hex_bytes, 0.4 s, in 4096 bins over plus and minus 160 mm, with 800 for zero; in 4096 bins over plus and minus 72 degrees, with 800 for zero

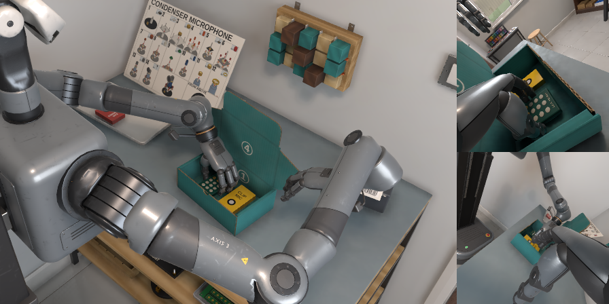R 250 880 798, -8 100 5, -83 -10 55, 96, tips 17 -13 122, 29 105 124, 6 107 125, -18 107 121. L 32 1037 1013, 0 100 -1, -70 0 72, 53, tips 17 -11 124, 27 -80 125, 6 -81 125, -16 -81 121. Camera 1059, 5 67 74, 100 -7 0

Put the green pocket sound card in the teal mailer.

7FF8018008008008000008008008008008008008008008008008008007FD8007EC8008008006BA7F98C180D80C78980A8007BC8108017D6803
